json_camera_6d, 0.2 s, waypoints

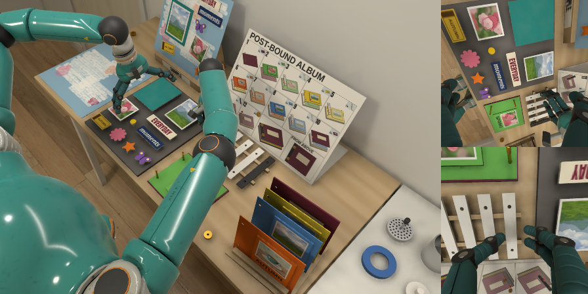R -27 -58 1196, -1 61 79, -70 -57 43, 30, tips 0 -24 145, 12 23 147, -12 23 146. L -221 -153 1124, 18 57 80, 86 -49 15, 126, tips 0 94 133, 12 -93 134, -12 -93 134. Base. Camera 963, 1 -62 -79
{"right": {"position": [-0.027, -0.058, 1.196], "rotation": [-0.718, 0.549, -0.428, -0.696, -0.572, 0.434], "gripper": 0.030, "thumb": [0.000, -0.024, 0.145], "index": [0.012, 0.023, 0.147], "middle": [-0.012, 0.023, 0.146]}, "left": {"position": [-0.221, -0.153, 1.124], "rotation": [-0.482, -0.660, 0.576, 0.857, -0.491, 0.154], "gripper": 0.126, "thumb": [0.000, 0.094, 0.133], "index": [0.012, -0.093, 0.134], "middle": [-0.012, -0.093, 0.134]}, "base": [0.000, 0.000, 0.000]}

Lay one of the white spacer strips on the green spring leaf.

{"right": {"position": [-0.026, -0.056, 1.197], "rotation": [-0.718, 0.549, -0.428, -0.696, -0.572, 0.434], "gripper": 0.030, "thumb": [0.000, -0.024, 0.145], "index": [0.012, 0.023, 0.146], "middle": [-0.012, 0.023, 0.146]}, "left": {"position": [-0.221, -0.153, 1.124], "rotation": [-0.484, -0.660, 0.575, 0.856, -0.493, 0.155], "gripper": 0.126, "thumb": [0.000, 0.094, 0.133], "index": [0.012, -0.093, 0.134], "middle": [-0.012, -0.093, 0.134]}, "base": [0.000, 0.000, 0.000]}
